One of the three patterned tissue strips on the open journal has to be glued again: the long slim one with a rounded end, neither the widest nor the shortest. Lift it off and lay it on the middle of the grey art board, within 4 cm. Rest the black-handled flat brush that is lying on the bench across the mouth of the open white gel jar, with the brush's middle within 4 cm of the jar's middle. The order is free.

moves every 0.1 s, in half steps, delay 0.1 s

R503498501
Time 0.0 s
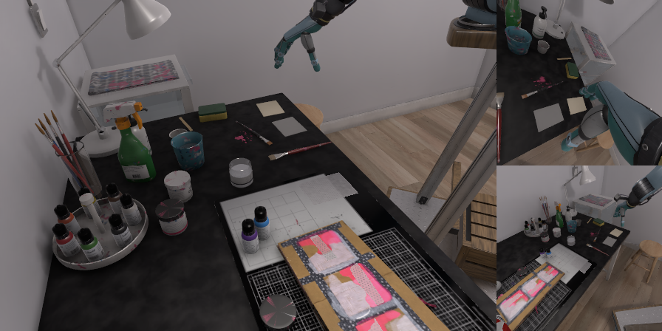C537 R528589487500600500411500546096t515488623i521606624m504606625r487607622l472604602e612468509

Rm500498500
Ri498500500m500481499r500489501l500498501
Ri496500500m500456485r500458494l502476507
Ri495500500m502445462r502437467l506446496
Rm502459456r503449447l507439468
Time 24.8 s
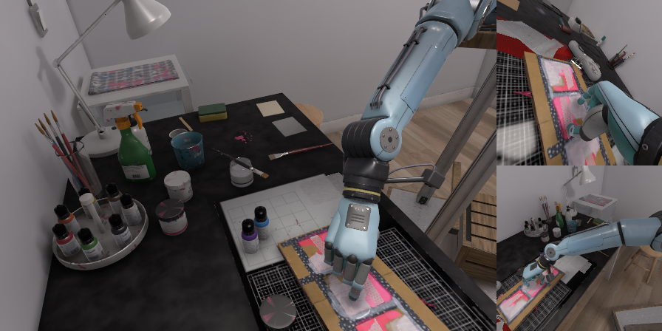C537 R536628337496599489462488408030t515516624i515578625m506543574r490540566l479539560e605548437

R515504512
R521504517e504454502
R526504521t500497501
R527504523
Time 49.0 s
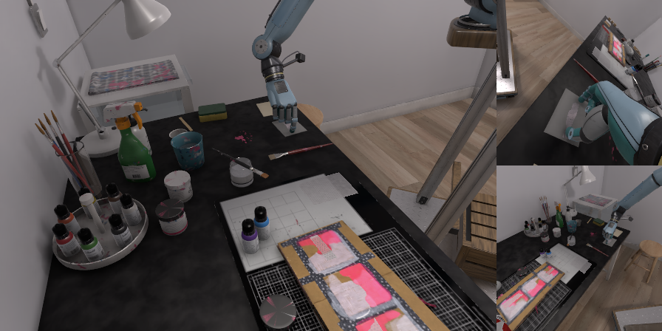C537 R520634485500600500532500405038t515510624i515583625m506543574r490540566l479539560e573514521

R501492502t502531492i503471493m500500497r500500497
R501478502t501517496i502485496m500500497r500500497l501501497e507484493
R502456499t499500502i499502502m500500497r500500497e513470491
R503440501t499490505i498510504m500500497r500500497l500500498e518460490
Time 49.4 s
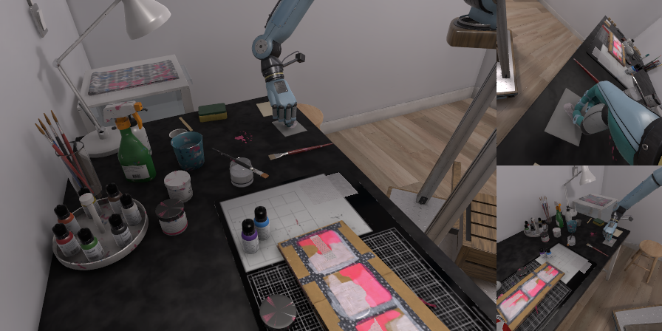C537 R520634485500600500532500405000t517543618i518554620m506543571r490540563l479539557e573514521

R503422501t498483505i497512504m500500503r500500502l500500502
R503406501t499482504i498513503m500500503
R506390501t499484501i499511501l500500502
R513378501t500487500i500511500m500500502r500500502l500500502
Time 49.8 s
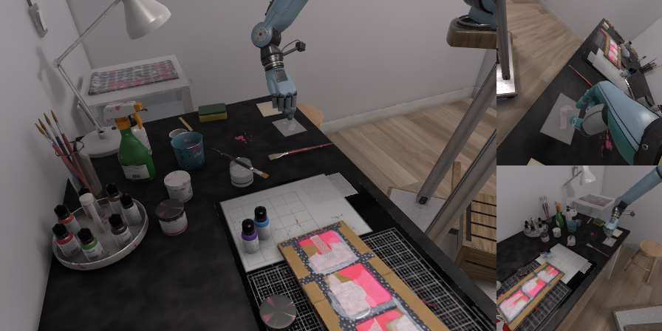C537 R520624485499600500532501405012t515528624i515567625m507543571r490540562l479540557e577507520

R533380506m500500502r500500502
R559392513m500500503r500500502l500500502e567402506
R584418518r500500502e569406509
R597446522e567416510
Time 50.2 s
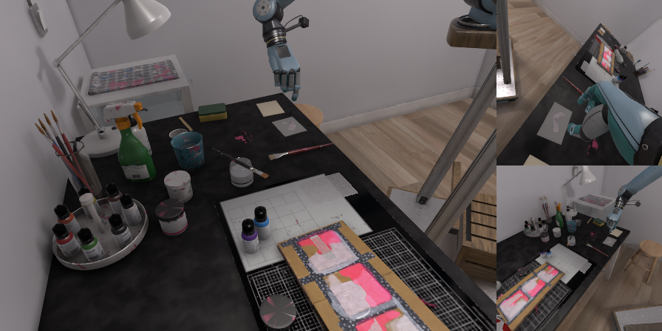C537 R524606486499600500532501405030t515516624i515578625m506543573r490540565l479540559e584494521

R597472522
R587488518
R564494512
R539498508
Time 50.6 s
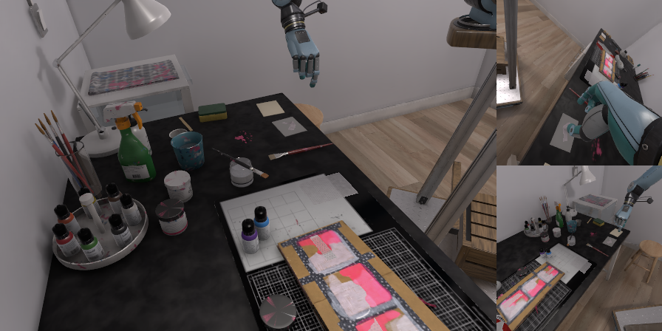C537 R536600489499600500532501405030t515515624i515578625m506543575r490540566l479540559e594483523

hold
hold
R504498499
hold
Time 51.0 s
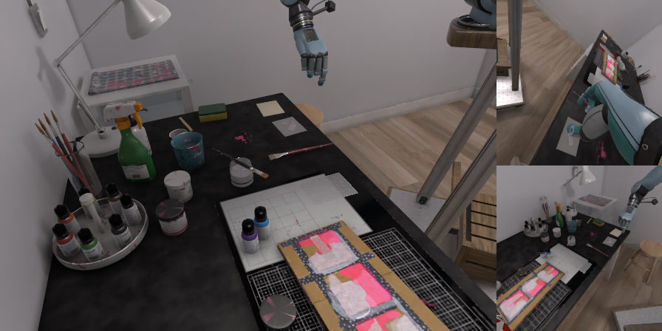C537 R542600490500600500532501405030t515515624i515578625m506543575r490540566l479540559e596480524

hold
hold
hold
hold
